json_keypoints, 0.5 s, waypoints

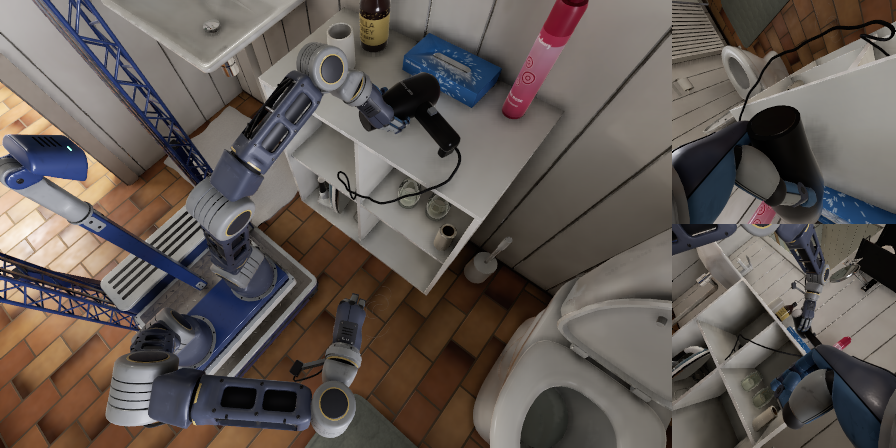R 558 230 759, -26 49 -83, -39 73 56, 0, tips 18 37 68, 15 40 104, 5 37 63, -9 34 56. L 372 602 904, -3 86 -51, -79 29 54, 63, tips 12 -1 105, 18 -75 106, 4 -79 105, -10 -78 102. Camera 674 136 1484, -33 27 -90, 75 65 -8
{"right": {"points": [590.0, 171.0, 859.0, 562.3, 222.6, 753.9, 554.4, 237.2, 765.0], "thumb": [17.8, 37.2, 67.6], "index": [14.5, 39.9, 104.2], "middle": [5.0, 36.7, 62.7], "ring": [-8.5, 34.1, 55.6]}, "left": {"points": [375.9, 498.6, 965.5, 339.0, 613.7, 926.3, 404.9, 589.5, 881.6], "thumb": [11.6, -1.3, 104.6], "index": [17.9, -75.3, 105.8], "middle": [3.8, -78.9, 105.4], "ring": [-9.9, -77.7, 102.4]}}

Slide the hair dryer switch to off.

{"right": {"points": [590.2, 171.2, 858.7, 562.3, 222.8, 753.5, 554.4, 237.4, 764.7], "thumb": [17.8, 36.8, 67.3], "middle": [4.7, 36.1, 62.7], "ring": [-8.5, 34.1, 55.5]}, "left": {"points": [381.3, 528.0, 930.0, 345.9, 640.1, 888.2, 401.2, 623.2, 851.8], "thumb": [17.8, -62.0, 81.7], "index": [17.0, -39.1, 97.8], "middle": [4.3, -57.8, 102.4], "ring": [-8.6, -68.7, 102.6]}}
